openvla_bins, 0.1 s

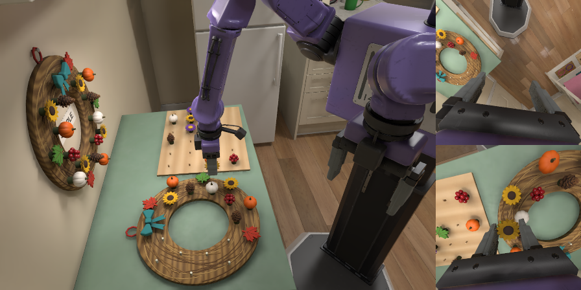R -17 63 903, 4 76 64, 4 64 -76, 44. L 241 70 486, 5 77 64, 67 45 -59, 94. Base. Camera 738, -5 -77 -64

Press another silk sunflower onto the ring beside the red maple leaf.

132 140 113 128 125 126 93 128 128 128 128 128 128 255 128 128 128
